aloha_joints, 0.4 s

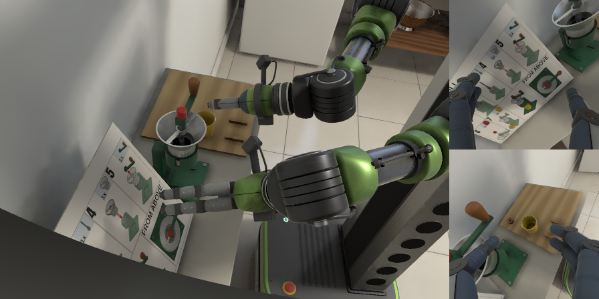R joints -64 1 93 -67 -76 -149, 417 32 201, 47 -58 -67, -87 -45 -23, 77, tips 0 -48 145, 12 47 146, -12 47 146. L joints 32 -13 118 34 -106 -8, 463 298 228, 79 -19 -58, -58 -53 -62, 126, tips 0 75 145, 12 -74 147, -12 -74 147. Torso joints 781. Base. Camera 444 651 782, -2 -64 -77, -100 -6 7
[0.563, -0.233, 2.068, 0.586, -1.851, -0.143, 1.00, 0.000, 0.075, 0.145, 0.012, -0.074, 0.147, -0.012, -0.074, 0.147, -1.120, 0.016, 1.620, -1.170, -1.332, -2.604, 0.61, 0.000, -0.048, 0.145, 0.012, 0.047, 0.146, -0.012, 0.047, 0.146, 0.781, 0.000, 0.000, 0.000]

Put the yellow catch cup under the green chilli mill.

[0.562, -0.232, 2.067, 0.586, -1.851, -0.143, 1.00, 0.000, 0.075, 0.145, 0.012, -0.074, 0.147, -0.012, -0.074, 0.147, -1.157, -0.059, 1.387, -1.375, -1.128, -2.564, 0.61, 0.000, -0.048, 0.145, 0.012, 0.047, 0.146, -0.012, 0.047, 0.146, 0.781, 0.000, 0.000, 0.000]
